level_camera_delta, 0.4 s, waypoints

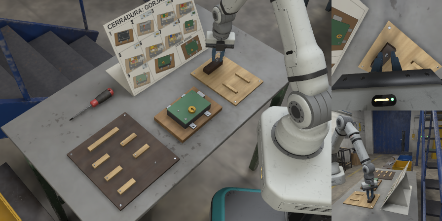R 215 1081 1140, 0 100 0, 100 0 -7, 20. Base. Camera 1124, 0 78 62, 100 0 0

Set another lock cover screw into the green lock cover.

R500500500500500500480 B500500500
